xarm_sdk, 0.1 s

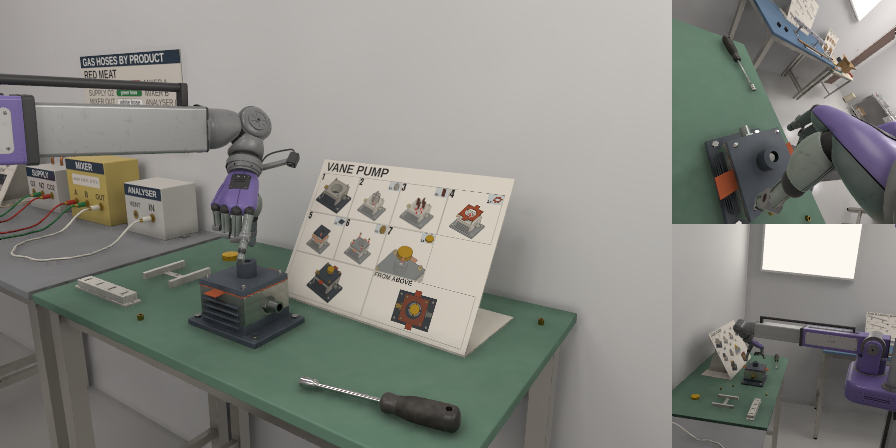R 696 -128 961, -3 3 -100, -71 -71 0, 65, tips 15 -10 122, 16 103 119, 6 36 88, -9 32 78, -18 33 70. Base. Camera 193 -888 1235, 67 70 -25, 72 -69 -1
arm.set_servo_cartesian([695.8, -127.6, 961.1, 179.9, 2.7, -44.9])
arm.set_gripper_position(593)
arm.move_thumb(14.6, -10.3, 122.0)
arm.move_index(15.8, 103.0, 118.7)
arm.move_middle(6.0, 36.3, 88.4)
arm.move_ring(-8.9, 31.6, 78.3)
arm.move_little(-18.4, 32.5, 69.8)
base.move(0.0, 0.0, 0.0)

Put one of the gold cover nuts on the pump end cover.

arm.set_servo_cartesian([695.7, -125.9, 961.4, 179.9, 2.7, -44.9])
arm.move_thumb(14.7, -10.1, 122.1)
arm.move_index(15.7, 103.4, 119.0)
arm.move_middle(6.1, 36.0, 87.8)
arm.move_ring(-8.9, 31.5, 78.0)
arm.move_little(-18.2, 32.7, 70.3)
base.move(0.0, -13.1, 0.0)
